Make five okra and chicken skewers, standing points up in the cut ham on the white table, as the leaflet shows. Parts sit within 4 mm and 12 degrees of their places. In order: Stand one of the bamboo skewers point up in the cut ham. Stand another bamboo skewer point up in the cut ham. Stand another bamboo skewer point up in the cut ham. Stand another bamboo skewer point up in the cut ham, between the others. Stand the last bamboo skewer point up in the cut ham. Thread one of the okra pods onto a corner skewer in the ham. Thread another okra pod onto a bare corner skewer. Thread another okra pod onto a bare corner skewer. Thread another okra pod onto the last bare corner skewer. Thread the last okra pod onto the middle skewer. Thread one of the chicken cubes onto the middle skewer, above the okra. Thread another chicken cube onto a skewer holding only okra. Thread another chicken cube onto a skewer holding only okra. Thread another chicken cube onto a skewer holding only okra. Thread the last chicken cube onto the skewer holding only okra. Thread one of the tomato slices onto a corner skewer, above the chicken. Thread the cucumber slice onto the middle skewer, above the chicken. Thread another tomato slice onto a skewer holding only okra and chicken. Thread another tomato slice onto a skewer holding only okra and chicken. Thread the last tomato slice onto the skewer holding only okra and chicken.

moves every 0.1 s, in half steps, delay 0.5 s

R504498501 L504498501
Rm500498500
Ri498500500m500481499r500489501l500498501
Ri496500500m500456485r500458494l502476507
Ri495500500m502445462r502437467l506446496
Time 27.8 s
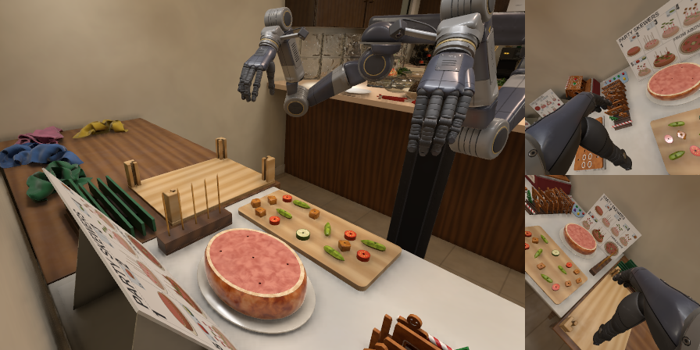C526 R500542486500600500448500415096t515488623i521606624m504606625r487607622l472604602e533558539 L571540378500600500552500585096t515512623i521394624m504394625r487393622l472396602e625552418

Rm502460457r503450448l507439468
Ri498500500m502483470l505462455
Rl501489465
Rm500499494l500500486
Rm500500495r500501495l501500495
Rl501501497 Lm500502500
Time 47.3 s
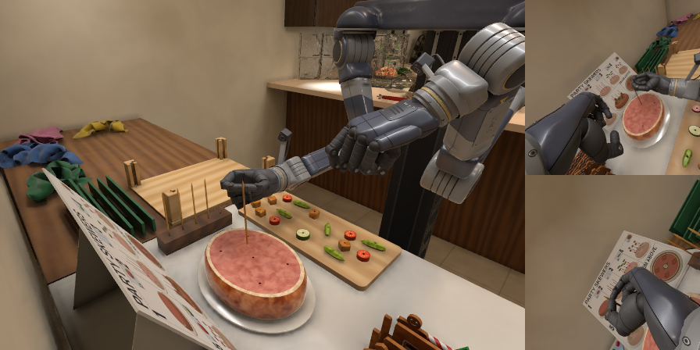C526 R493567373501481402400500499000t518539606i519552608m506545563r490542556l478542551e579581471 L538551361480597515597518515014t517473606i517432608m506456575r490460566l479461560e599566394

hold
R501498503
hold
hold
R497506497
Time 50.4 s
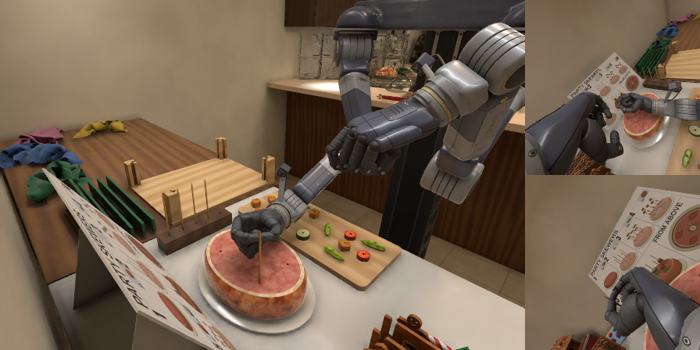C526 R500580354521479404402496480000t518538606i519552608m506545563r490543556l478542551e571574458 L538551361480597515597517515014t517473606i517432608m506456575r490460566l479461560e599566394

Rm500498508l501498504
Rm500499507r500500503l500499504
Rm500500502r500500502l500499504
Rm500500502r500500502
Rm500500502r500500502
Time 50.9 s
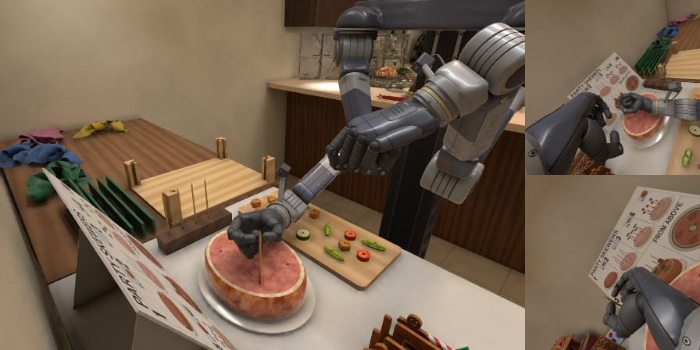C526 R500580354521479404402496480005t518533606i518561608m506544567r490540560l478540554e571574458 L538551361480597515597517515014t517473606i517432608m506456575r490460566l479461560e599566394

R500498506r500500502
R497490525500502500500m500501501r500500502
R492484548502508501500
R487484574504518500500
R480486593505524498500e536532569
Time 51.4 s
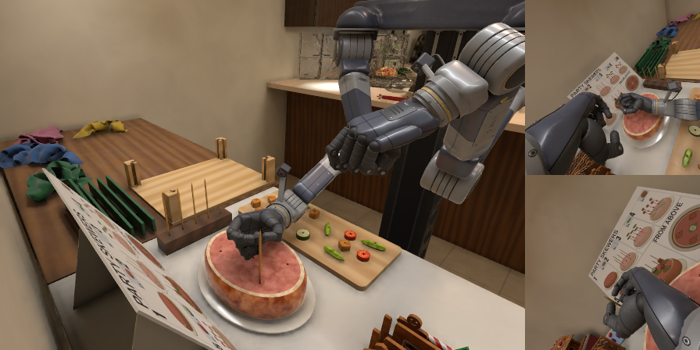C526 R500580354521479404402496480004t518533606i518561608m506543573r490540564l478539559e571574458 L538551361480597515597517515014t517473606i517432608m506456575r490460566l479461560e599566394

R476492602506528500500
R471498605506530500500
R468506601505532498500
R466510601505532498500
R465514598505530498500
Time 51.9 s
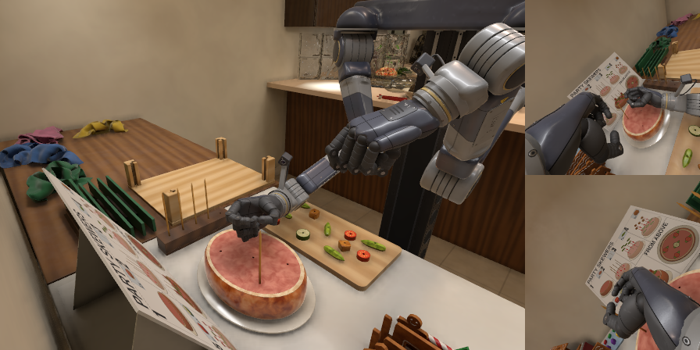C526 R498577367511482402401496489005t518533606i518561608m506544574r490540566l478539559e576578466 L538551361480597515597517515014t517473606i517432608m506456575r490460566l479461560e599566394

R461518597506530496500
R456524593506532496500
R452528589506532496500e517486472
R448530581506530496500e501488468
R446530569504526495500
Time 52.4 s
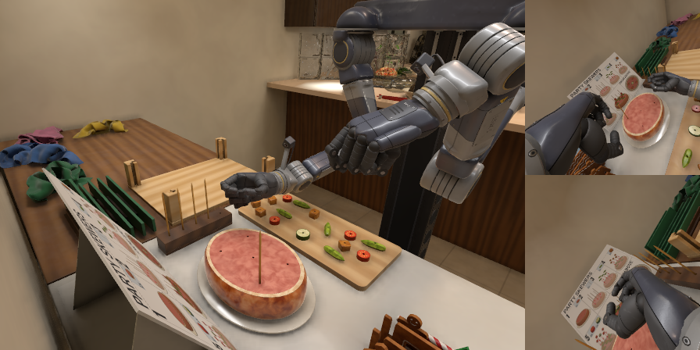C526 R488578395482488402402498518005t518533606i518561608m506544574r490540566l478539559e587582481 L538551361480597515597517515014t517473606i517432608m506456575r490460566l479461560e599566394

R456526550503522497500
R469518531503516499500
R484508515
hold
hold
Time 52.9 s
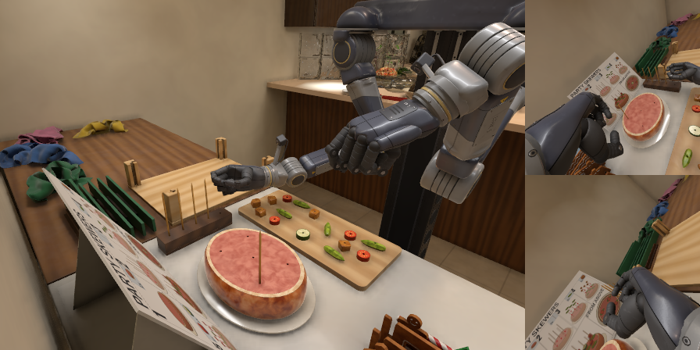C526 R473586419455495411411499545005t518533606i518561608m506544574r490540566l478539559e593579477 L538551361480597515597518515014t517473606i517432608m506456575r490460566l479461560e599566394

R493494489
R486488475
R485490473
R487494478
R493496489
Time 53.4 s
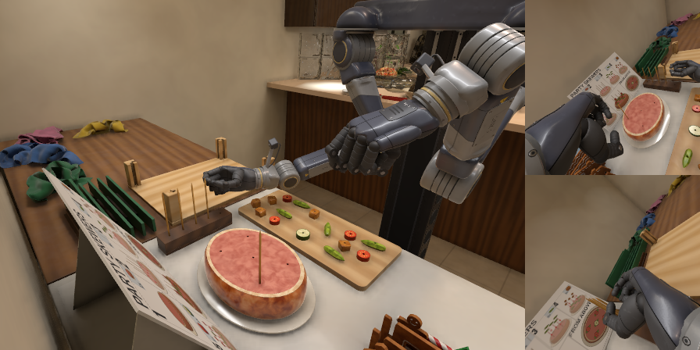C526 R467589425447496415415500553005t518533606i518561608m506544574r490540566l478539559e590577470 L538551361480597515597517515014t517473606i517432608m506456575r490460566l479461560e599566394

hold
hold
hold
Rt500504500i501496500
Rt500505500i501495500
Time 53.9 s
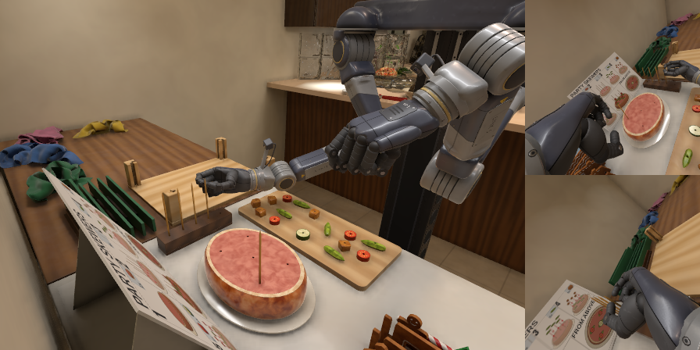C526 R463588419447496415415500553005t518533606i518561608m506544574r490540566l478539559e586576465 L538551361480597515597517515014t517473606i517432608m506456575r490460566l479461560e599566394

Ri500495500
Ri500495500
Ri500495500
Rt500501500i501495499
Rt499502500
Rt500499500i500499500
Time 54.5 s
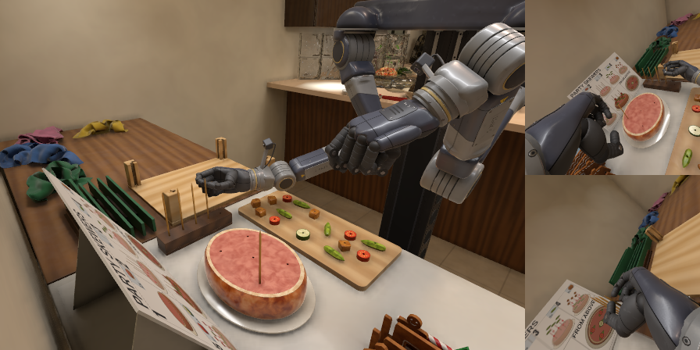C526 R463587419447496415415500553000t518536606i519557608m506544574r490540566l478539559e586576465 L538551361480597515597517515014t517473606i517432608m506456575r490460566l479461560e599566394

Rt500502499i500498499m500500499r500500499
Rt501504497i501495497m500500497r500500497l501501498
Rl501501497
Rt500505498i501495497m500500497r500500497
Rm500500497r500500497l501500498
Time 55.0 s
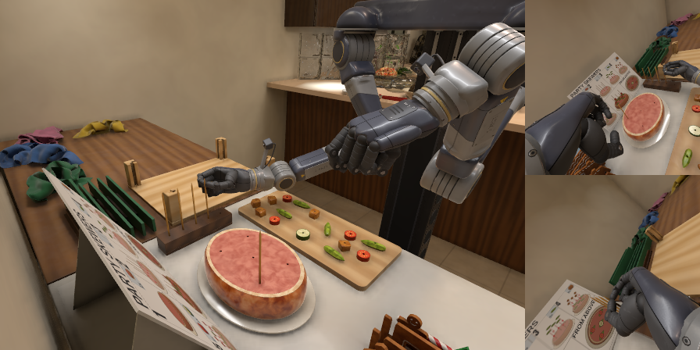C526 R463587419447496415415500553000t518538606i519552608m506544574r490540566l478539559e586576465 L538551361480597515597517515014t517473606i517432608m506456575r490460566l479461560e599566394

Rm500500497r500500497l501500498
Rm500500497r500500497l500500498
hold
R503496503497500501500t501505497m500500497r500501497l500500498
R502494505493500502500
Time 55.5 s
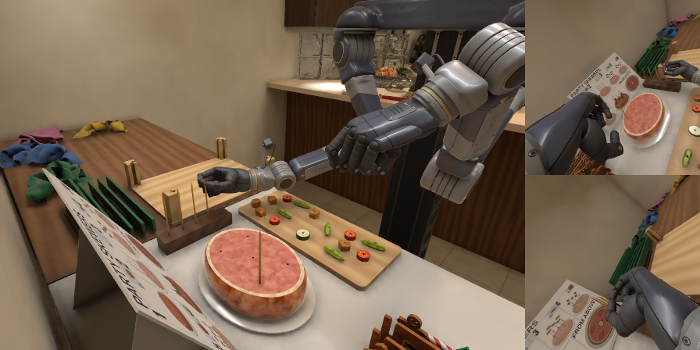C526 R463587419447496415415500553000t518538606i519552608m507544571r490540563l479540557e586576465 L538551361480597515597517515014t517473606i517432608m506456575r490460566l479461560e599566394

R502492505492500503500m500500497r500501498l500501498
R502490505492500505500
R503488503491500507500
R501488503489500507500m500501498r500501499l500501499
R501488503489500507500
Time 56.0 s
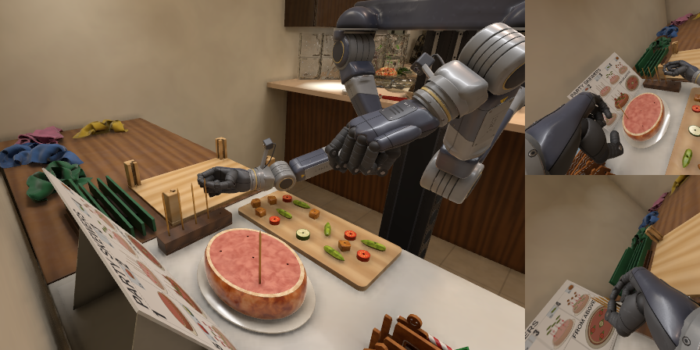C526 R463587419447496415415500553000t518538606i519552608m507544567r490540559l479540554e586576465 L538551361480597515597517515014t517473606i517432608m506456575r490460566l479461560e599566394

R501486503489500507500e493500497
R502476501492500505500i501495497r499501499e498500499
R505464498494498504500e503502503
R522452481497488501500e512512526
R541444460500476500500
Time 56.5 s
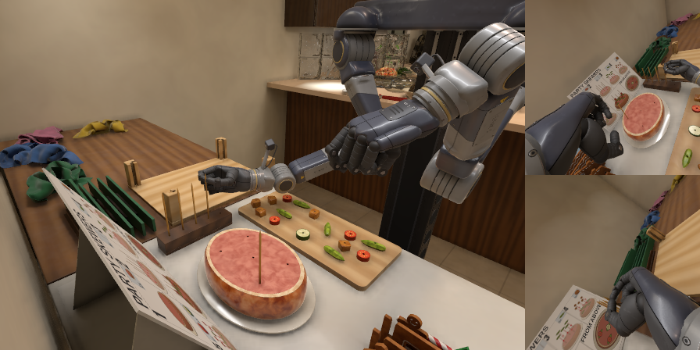C526 R464584420447484416415500553000t518538606i519552608m507545563r490541557l478541551e585575463 L538551361480597515597517515014t517473606i517432608m506456575r490460566l479461560e599566394

R559454441501470498500
R569468432503470499500
R573478427502470501500
R573486425502468501500e483520549
R573490425502468501500
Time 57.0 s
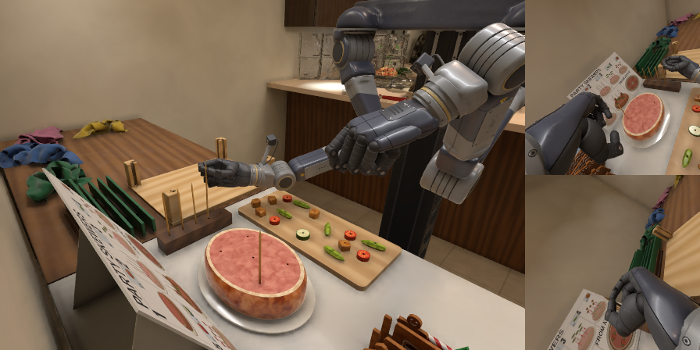C526 R467574416454478414412500547000t518538606i519552608m507545562r490542556l478542551e588578469 L538551361480597515597517515014t517473606i517432608m506456575r490460566l479461560e599566394

R573494427502468501500
R573498427503468499500
R573502427503468499500
R570506428502470501500
R566508433502472501500
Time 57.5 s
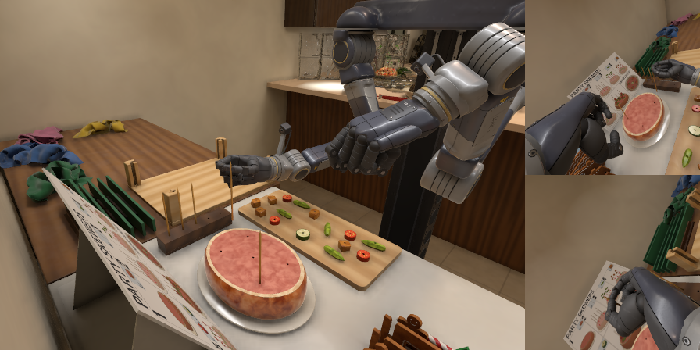C526 R485568398478480405403500522000t518538606i519552608m507545562r490542556l478542551e588582480 L538551361480597515597517515014t517473606i517432608m506456575r490460566l479461560e599566394

R551508449502478501500
R536506467502484501500
R519502484
hold
hold
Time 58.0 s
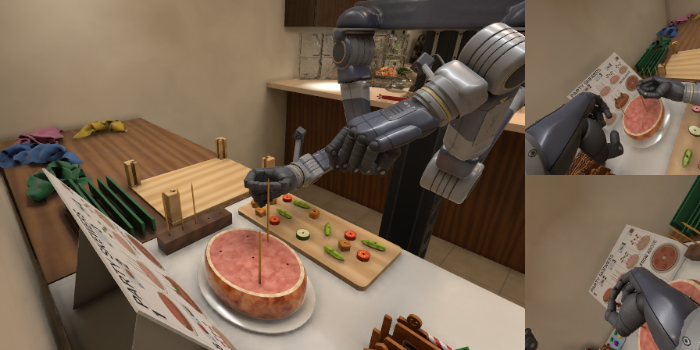C526 R507568374510482402401500490000t518538606i519552608m507545562r490542556l478542551e579585484 L538551361480597515597517515014t517473606i517432608m506456575r490460566l479461560e599566394

hold
R501506503
R499512502
R500512500
R502512501500498500500
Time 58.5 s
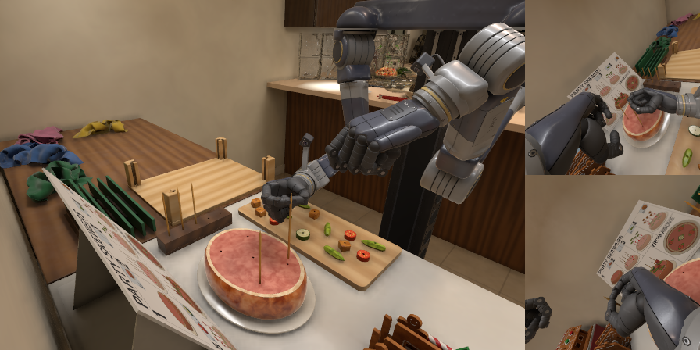C526 R514569367519483403402501480000t518538606i519552608m507545562r490542556l478542551e578585483 L538551361480597515597518515014t517473606i517432608m506456575r490460566l479461560e599566394

R501512503
R500510504
R501506503
hold
hold
